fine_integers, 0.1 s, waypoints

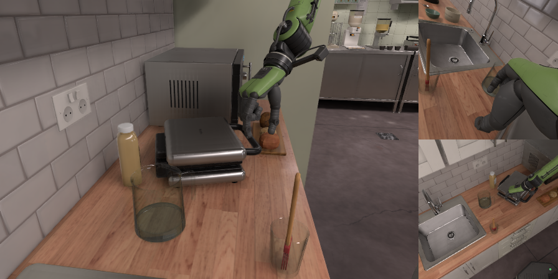R 367 -450 194, 12 14 -98, 97 -20 9, 33, tips 15 13 124, 15 79 125, 6 44 75, -10 40 66. Camera 852 -114 429, -64 -65 -41, -71 70 0
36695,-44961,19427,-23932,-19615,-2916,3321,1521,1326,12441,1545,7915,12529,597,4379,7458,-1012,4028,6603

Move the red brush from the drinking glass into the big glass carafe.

36908,-43816,19219,-24482,-18568,-3892,2934,1530,1432,12435,1547,7769,12519,597,4379,7359,-1010,4028,6593
